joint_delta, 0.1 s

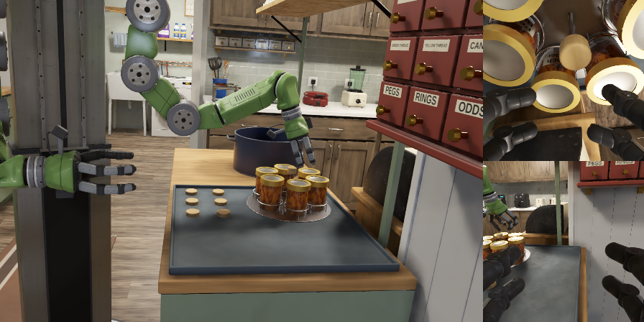R joints 4 -38 52 74 118 -91 25, 445 33 234, 31 95 0, 95 -31 0, 81, tips 18 -48 147, 18 48 146, -18 48 146, -18 -49 146. L joints 63 -6 41 84 147 116 38, 334 638 157, 26 30 -92, -75 66 1, 60, tips 18 44 146, 18 -32 132, -18 -33 134, -18 31 132. Torso joints 822. Base. Camera 1211 -228 485, -79 55 -27, 56 83 7

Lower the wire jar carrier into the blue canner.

R499500500500499501500501t500499500i500500500m500500500r500500500 L443463468570399429813484t500491488i500510498m500510496r500491498 B500500500
